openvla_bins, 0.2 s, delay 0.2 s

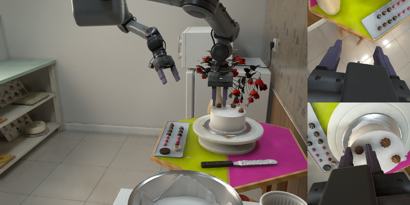R 266 0 1161, 3 94 33, 98 4 -21, 30. L 86 -113 1421, 38 90 -22, -82 21 -52, 70. Base. Camera 553, -3 -94 -33

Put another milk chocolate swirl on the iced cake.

124 112 125 128 128 128 81 128 128 128 128 128 128 191 128 128 128
